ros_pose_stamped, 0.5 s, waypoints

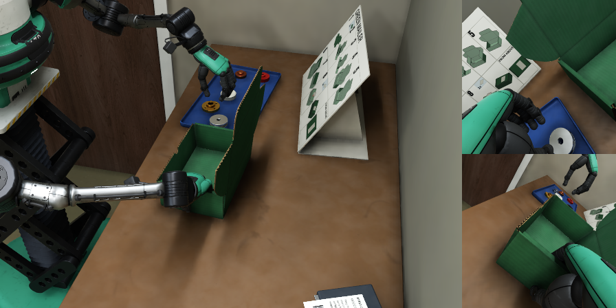R 505 -125 800, -2 13 -99, -2 99 13, 4, tips 15 43 123, 21 62 125, 5 62 123, -12 61 120, -27 61 109. L 482 235 891, -1 -1 -100, -99 17 1, 30, tips 15 -24 124, 21 -69 126, 4 -69 125, -13 -70 121, -28 -72 110. Base. Camera 790 -922 1656, -17 75 -64, 98 22 0
right_pose: {position: {x: 0.5050, y: -0.1246, z: 0.8002}, orientation: {x: 0.011, y: -0.998, z: -0.063, w: 0.010}}
right_gripper: {position: 0.0035}
right_thumb: {thumb_x: 0.0155, thumb_y: 0.0435, thumb_z: 0.1226}
right_index: {index_x: 0.0208, index_y: 0.0625, index_z: 0.1246}
right_middle: {middle_x: 0.0047, middle_y: 0.0615, middle_z: 0.1230}
right_ring: {ring_x: -0.0119, ring_y: 0.0607, ring_z: 0.1204}
right_little: {little_x: -0.0271, little_y: 0.0610, little_z: 0.1094}
left_pose: {position: {x: 0.4821, y: 0.2348, z: 0.8912}, orientation: {x: 0.645, y: -0.765, z: 0.000, w: 0.005}}
left_gripper: {position: 0.0302}
left_thumb: {thumb_x: 0.0154, thumb_y: -0.0241, thumb_z: 0.1244}
left_index: {index_x: 0.0207, index_y: -0.0695, index_z: 0.1256}
left_middle: {middle_x: 0.0039, middle_y: -0.0693, middle_z: 0.1252}
left_ring: {ring_x: -0.0126, ring_y: -0.0697, ring_z: 0.1214}
left_little: {little_x: -0.0276, little_y: -0.0719, little_z: 0.1095}
base: {forward: 0.0000, left: 0.0000, turn_left: 0.000}

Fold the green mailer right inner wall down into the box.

right_pose: {position: {x: 0.5034, y: -0.1253, z: 0.8008}, orientation: {x: 0.010, y: -0.998, z: -0.065, w: 0.008}}
right_gripper: {position: 0.0000}
right_thumb: {thumb_x: 0.0164, thumb_y: 0.0647, thumb_z: 0.1125}
right_index: {index_x: 0.0202, index_y: 0.0475, index_z: 0.1189}
right_middle: {middle_x: 0.0043, middle_y: 0.0532, middle_z: 0.1190}
right_ring: {ring_x: -0.0115, ring_y: 0.0583, ring_z: 0.1195}
right_little: {little_x: -0.0273, little_y: 0.0613, little_z: 0.1094}
left_pose: {position: {x: 0.4802, y: 0.2337, z: 0.8926}, orientation: {x: 0.645, y: -0.764, z: 0.001, w: 0.003}}
left_thumb: {thumb_x: 0.0146, thumb_y: -0.0243, thumb_z: 0.1248}
left_index: {index_x: 0.0206, index_y: -0.0690, index_z: 0.1253}
left_middle: {middle_x: 0.0041, middle_y: -0.0690, middle_z: 0.1250}
left_ring: {ring_x: -0.0126, ring_y: -0.0703, ring_z: 0.1214}
left_little: {little_x: -0.0272, little_y: -0.0715, little_z: 0.1095}
base: {forward: 0.0013, left: 0.0008, turn_left: 0.001}
